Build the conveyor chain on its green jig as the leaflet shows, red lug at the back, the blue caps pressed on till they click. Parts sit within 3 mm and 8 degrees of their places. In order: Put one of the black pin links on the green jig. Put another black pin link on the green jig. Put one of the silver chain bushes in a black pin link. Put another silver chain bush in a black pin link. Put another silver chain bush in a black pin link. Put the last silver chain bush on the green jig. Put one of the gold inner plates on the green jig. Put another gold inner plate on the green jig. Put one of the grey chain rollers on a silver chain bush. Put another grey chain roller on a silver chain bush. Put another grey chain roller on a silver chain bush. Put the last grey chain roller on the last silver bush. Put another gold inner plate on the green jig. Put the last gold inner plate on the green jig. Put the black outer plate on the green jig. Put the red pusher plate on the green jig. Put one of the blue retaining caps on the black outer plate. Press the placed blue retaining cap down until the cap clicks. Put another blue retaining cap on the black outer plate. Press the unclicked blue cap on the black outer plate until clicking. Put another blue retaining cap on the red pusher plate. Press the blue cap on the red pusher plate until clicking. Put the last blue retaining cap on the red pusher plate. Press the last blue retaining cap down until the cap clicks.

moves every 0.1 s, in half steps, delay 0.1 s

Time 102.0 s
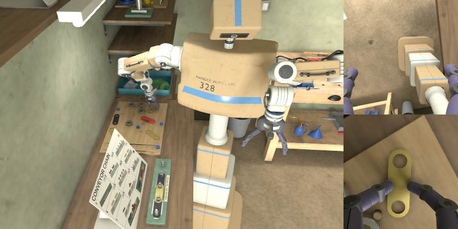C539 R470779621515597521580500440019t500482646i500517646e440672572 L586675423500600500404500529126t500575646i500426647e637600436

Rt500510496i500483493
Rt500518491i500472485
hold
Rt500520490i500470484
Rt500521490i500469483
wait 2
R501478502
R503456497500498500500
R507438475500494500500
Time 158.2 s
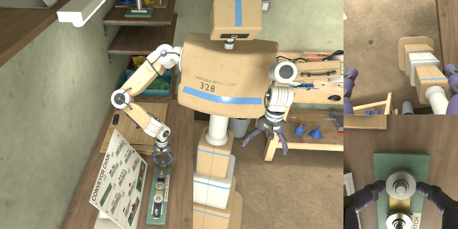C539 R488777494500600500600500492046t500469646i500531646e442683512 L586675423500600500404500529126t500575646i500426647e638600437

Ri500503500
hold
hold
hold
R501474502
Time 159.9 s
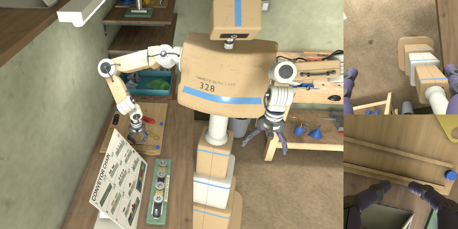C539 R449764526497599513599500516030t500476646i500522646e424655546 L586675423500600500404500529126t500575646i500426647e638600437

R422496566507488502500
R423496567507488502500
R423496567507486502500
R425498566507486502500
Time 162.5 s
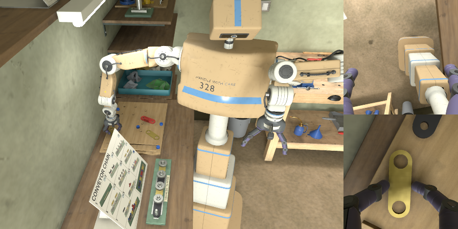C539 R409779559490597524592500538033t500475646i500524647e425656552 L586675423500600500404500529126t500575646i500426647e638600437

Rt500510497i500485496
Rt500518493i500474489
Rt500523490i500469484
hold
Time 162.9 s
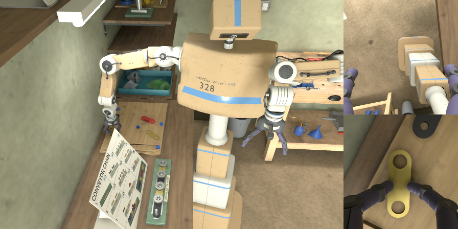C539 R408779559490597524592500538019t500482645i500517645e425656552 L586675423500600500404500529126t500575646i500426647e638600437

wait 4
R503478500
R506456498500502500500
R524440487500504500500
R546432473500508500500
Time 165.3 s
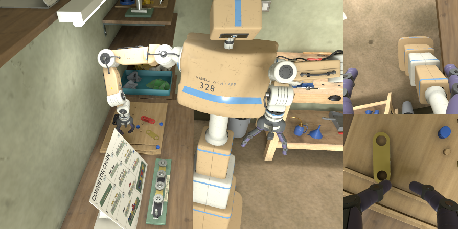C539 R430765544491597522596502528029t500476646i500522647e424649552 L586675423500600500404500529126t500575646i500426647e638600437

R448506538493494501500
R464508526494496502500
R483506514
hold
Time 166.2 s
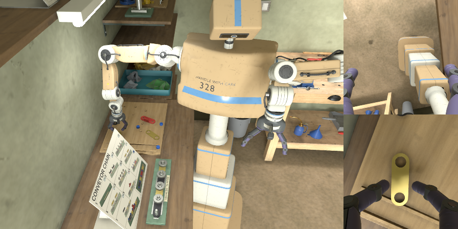C539 R419768551490598517595504531033t500475646i500525647e425646556 L586675423500600500404500529126t500575646i500426647e638600437

R502532499
R502536499499500498500
R503532497
R502520499
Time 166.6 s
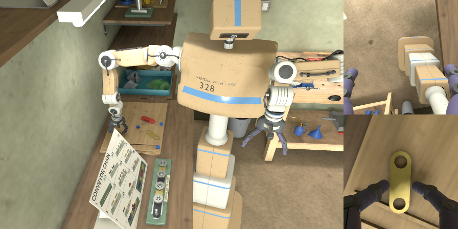C539 R419776550492598517595502532033t500475646i500525647e425652553 L586675423500600500404500529126t500575646i500426647e638600437

R503510500
R503502500
hold
Rt500503500i500498500
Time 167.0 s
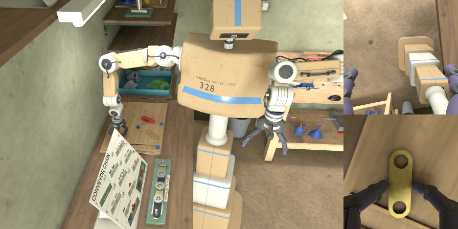C539 R419778550492598517595503532033t500475646i500525647e425654552 L586675423500600500404500529126t500575646i500426647e638600437

Rt500509500i500491500
Rt500508498i500489497
Rt500508497i500488496
Rt500509497i500487496
Rt500509497i500487496
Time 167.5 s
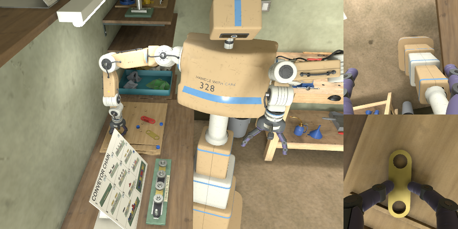C539 R419778550491598517595503532019t500482645i500518645e425654552 L586675423500600500404500529126t500575646i500426647e638600437

Rt500510497i500486496
Rt500511496i500485494
Ri500484494
Rt500512496i500482493
Rt500513495i500481492
Rt500514495i500480492
R504492502t500515494i500479491
R504474502t500516494i500477490
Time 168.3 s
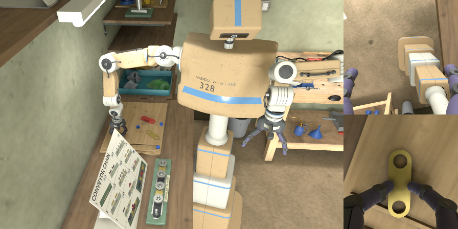C539 R419777550491598517595503532019t500482646i500518646e425654552 L586675423500600500404500529126t500575646i500426647e638600437

R512452495500502500500t500516493
R534438478502506499500t500512495i500482493
R561440463503508500500i500483493
R577462448503508500500t500514494i500479491
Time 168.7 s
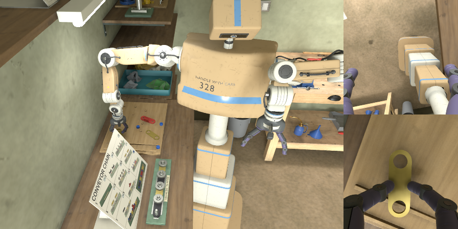C539 R422769548492598517595502530019t500482646i500518646e425648555 L586675423500600500404500529126t500575646i500426647e638600437

R586486441503508500500t500516493i500476489
R592496438502510499500t500519492i500473487
R592498441502510499500t500521490i500470484
R592498441503510500500t500522489i500468483e507560422
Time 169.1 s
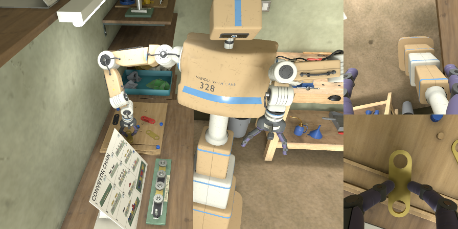C539 R443765534494598519597502522019t500483646i500518646e424656546 L586675423500600500404500529126t500575646i500426647e638600437

R591496437503510500500e515562407
R585496431503510500500e524560402
R580498425503510500500e532554397
R571498417503510500500e537532385
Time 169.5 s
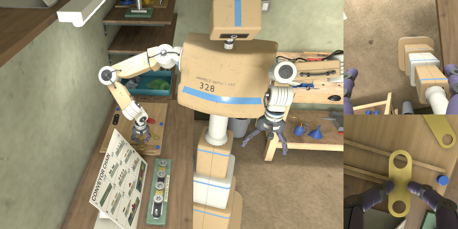C539 R462764519495598521599501515019t500483646i500518646e429668526 L586675423500600500404500529126t500575646i500426647e638600437

R560498410503510500500e541508379
R548496403503510500500e546490380
R538496398502508499500e547480395
R530496397502508499500e548486415
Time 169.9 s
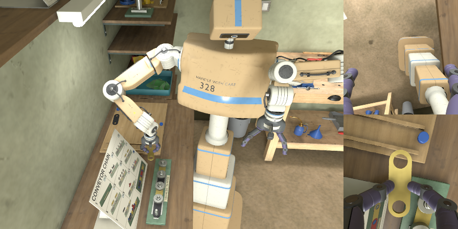C539 R474765499497597523600501508019t500483646i500518646e438667501 L586675423500600500404500529126t500575646i500426647e638600437

R527496394502510499500e554484419
R525496395502510499500e560484423
R524496394500508500500e565490432
R524498402500508500500e569498442
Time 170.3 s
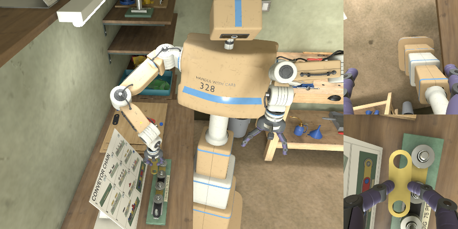C539 R479765475499597525600500501019t500483645i500518646e451665485 L586675423500600500404500529126t500575646i500426647e638600437

R521498412500508500500
R519498422500508500500
R516500433498506501500
R512502447498504501500
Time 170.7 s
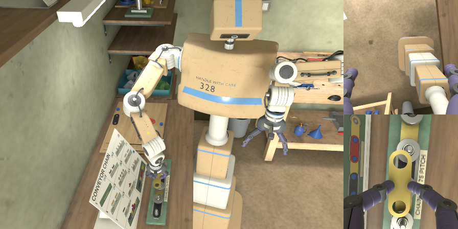C539 R484765456501596526600500495019t500483646i500518646e467665475 L586675423500600500404500529126t500575646i500426647e638600437

R508502461498504501500
R506504476
R504504486498502501500
hold
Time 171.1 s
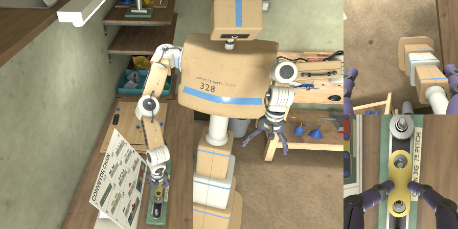C539 R485766448502596526600500493019t500483646i500518646e476666472 L587675423500600500404500529126t500575646i500426647e638600437

hold
hold
hold
hold
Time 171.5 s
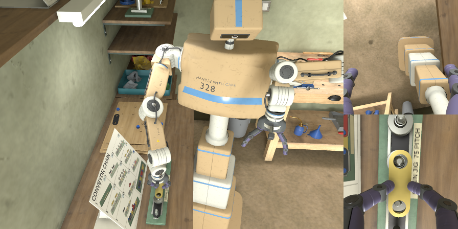C539 R486767447501597526600500493019t500483646i500518646e479667472 L587675423500600500404500529126t500575646i500426647e638600437

hold
R498494510
hold
hold
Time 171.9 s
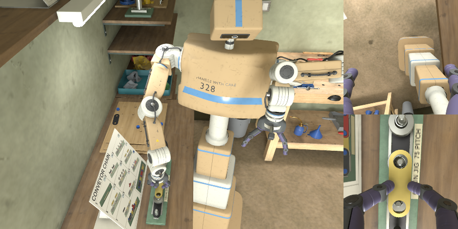C539 R485767447501597526600501493019t500483646i500518646e478667472 L587675423500600500404500529126t500575646i500426647e638600437

hold
R500508506
R498518504499502498500
R500520503
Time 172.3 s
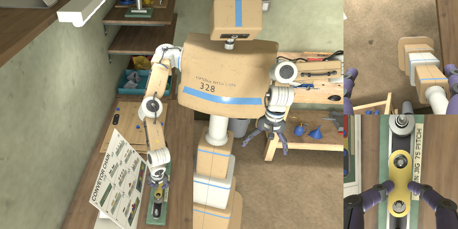C539 R485769447502597526600500492019t500483646i500518646e480669473 L587675423500600500404500529126t500575646i500426647e638600437

R501514504
R501508504
R501504504
R500502506498500501500
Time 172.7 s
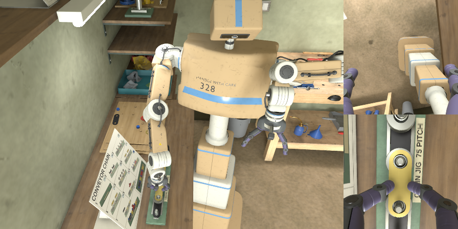C539 R485772447502597526600500492019t500483646i500518646e485672473 L587675423500600500404500529126t500575646i500426647e638600437

R500502506
hold
hold
hold
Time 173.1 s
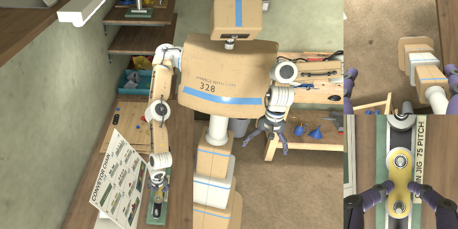C539 R485773447502597525600500492019t500482645i500518646e486672473 L587675423500600500404500529126t500575646i500426647e638600437

Rt500515493i500476489
Rt500502498i500493497
R499496508t500493500i500506500
Rt500492501i500508501
Rt500492501i500510501
Rt500497501i500505501
Ri500501500
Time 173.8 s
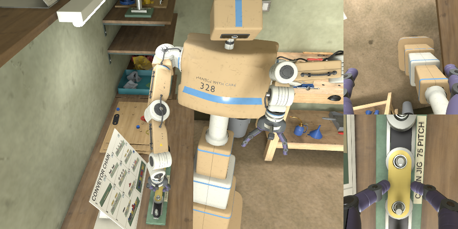C539 R485773447502597525600500492033t500475646i500524647e485672473 L587675423500600500404500529126t500575646i500426647e638600437

hold
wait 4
R501494507
hold
hold
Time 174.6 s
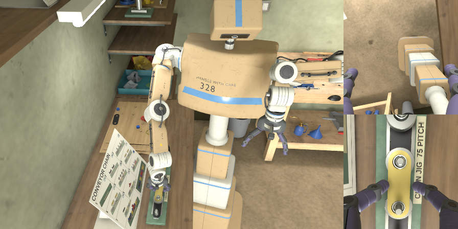C539 R485773447502597525600500492035t500474646i500525647e485672473 L587675423500600500404500529126t500575646i500426647e638600437

hold
R501474510
R500454518502498499500t500501500
R494456545502490499500
R490468570500484500500
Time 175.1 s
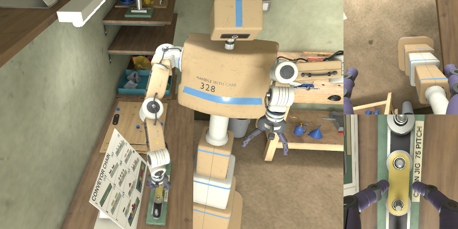C539 R485767449501597526600500493034t500475646i500525647e471667475 L587675422500600500404500529126t500575646i500426647e638600437

R487478588500478500500e414484535
R488490601502476499500e430486535
R490496610502476499500e438494538
R488498611503476500500
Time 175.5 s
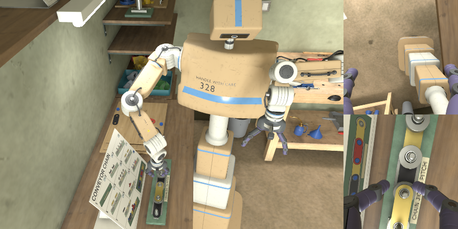C539 R483764466497597524600501508034t500475646i500525647e457665481 L586675423500600500404500529126t500575646i500426647e638600437

R487498610504476499500
R487498607502476499500
R489498608502476499500
R490498610502476499500
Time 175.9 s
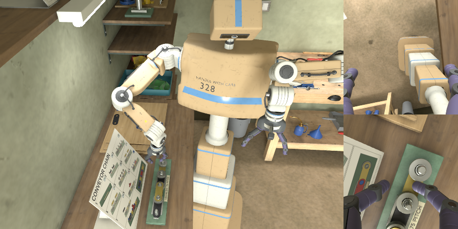C539 R479764492492597524596501528034t500475646i500525647e444667493 L586675423500600500404500529126t500575646i500426647e638600437

R489498608503476500500
R489498606501476502500
R489498608500476500500e482514540
R487498607502476499500
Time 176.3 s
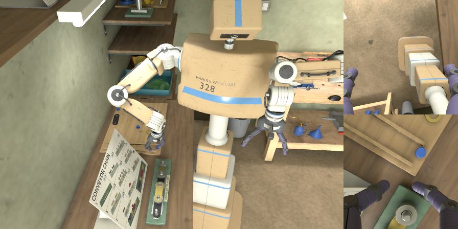C539 R477764512489597523590501543033t500475646i500525647e440669500 L586675423500600500404500529126t500575646i500426647e638600437

R489498606503476500500
R489498606500476500500
R489500606500476500500e480524581
R492504606500476500500e473514614
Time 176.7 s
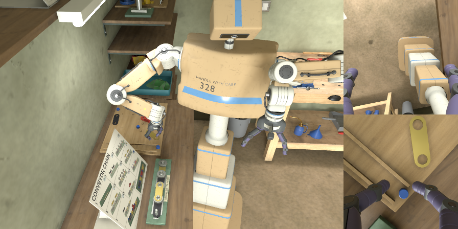C539 R474764535485597521581500559033t500475646i500525647e436674512 L586675423500600500404500529126t500575646i500426647e638600437

R494508590500480500500e467492620
R493514568500484500500e472472604
R493512535498490501500e479472567
R497502508497496500500
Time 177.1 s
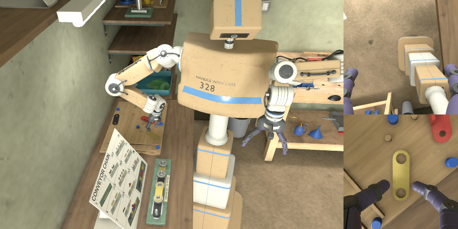C539 R471767555482596519571499571033t500475646i500525647e431674535 L586675423500600500404500529126t500575646i500426647e638600437

hold
R505498496499500498500
R504498499
hold
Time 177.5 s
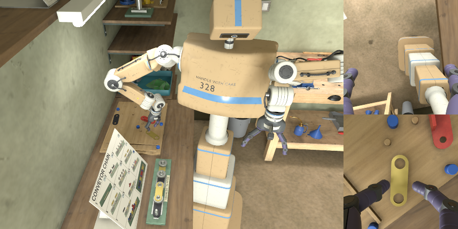C539 R470768556481596518569500572033t500475646i500525647e430672538 L586675423500600500404500529126t500575646i500426647e637600437

hold
R503508500
R503522500e505510509
R503532500e508516509
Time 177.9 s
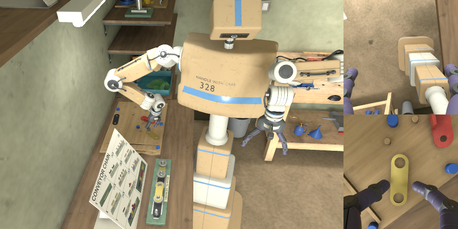C539 R471768556481597518569500572033t500475646i500525647e430672538 L586675423500600500404500529126t500575646i500426647e638600437

R503540500
R504536499
R503526500
R501512502
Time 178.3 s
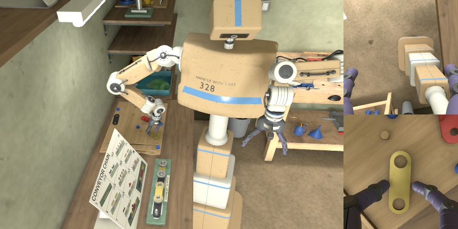C539 R471777555481597518569500572033t500475646i500525647e433677538 L586675423500600500404500529126t500575646i500426647e637600437

R501502502
hold
Rt500502500i500499500
Rt500506500i500488500
hold
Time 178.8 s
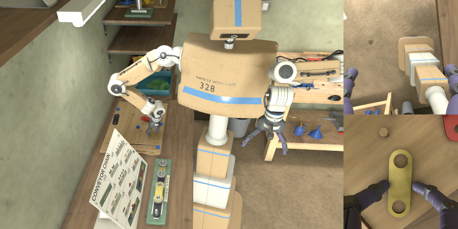C539 R471779555481597518569500572032t500476646i500525647e433678538 L586675423500600500404500529126t500575646i500426647e637600437

Rt500506500i500494500
Rt500506500i500495500
Rt500505498i500492497
Rt500513494i500479491
Rt500519490i500470484
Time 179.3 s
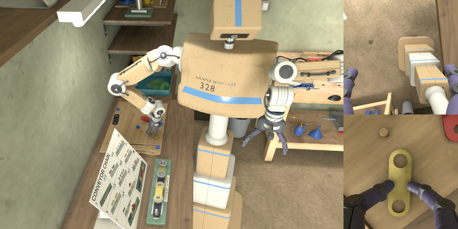C539 R471778555481597518569500572019t500482646i500517647e433677538 L586675423500600500404500529126t500575646i500426647e637600437

Rt500521490i500468483
Rt500523489i500466481
hold
Rt500524488i500465480
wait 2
R501480502
R503460497500504500500
R508448485500512500500t500518492i500472486e492486491
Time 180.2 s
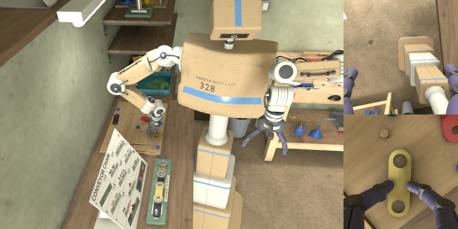C539 R471776555482597518570500572018t500482646i500517647e432677538 L586675423500600500404500529126t500575646i500426647e637600437

R512442468500520500500t500519491i500471485e503502455
R514450443500528500500t500521490i500468483e518516423
R515470417500532503500t500523488i500465480e527518394
R519488406501532504500e531504377
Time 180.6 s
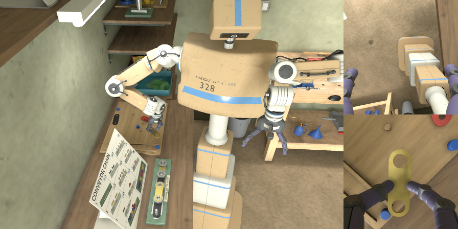C539 R474765546487597520581499559018t500482646i500517647e432676531 L586675423500600500404500529126t500575646i500426647e637600437

R521494399503534503500e529486387
R524496402503534503500t500523489e525476407
R526498403501532502500e525474419
R527498400500532500500e523476438
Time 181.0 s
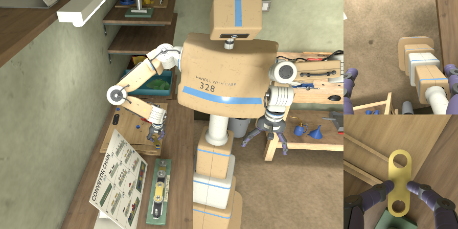C539 R479764524490597524593500537018t500482646i500517647e438674509 L586675423500600500404500529126t500575646i500426647e638600437

R525498401500532500500t500520491i500469484e522482452
R525496404500532500500t500514495i500478490e521486457
R523496414500530500500t500512496i500481492e523486459
R519498425500526500500t500514494i500477489e524480458
